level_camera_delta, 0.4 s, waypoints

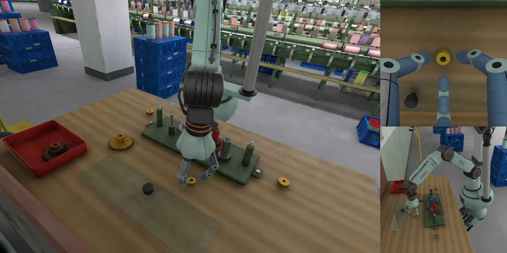R 38 410 382, 0 100 0, 46 0 -89, 43, tips 0 -29 147, 26 15 146, -26 15 146. Base. Camera 446, 4 55 83, 100 -8 0

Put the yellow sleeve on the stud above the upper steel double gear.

R500518500500500500485t500509500i493497500m507497500 B500500500
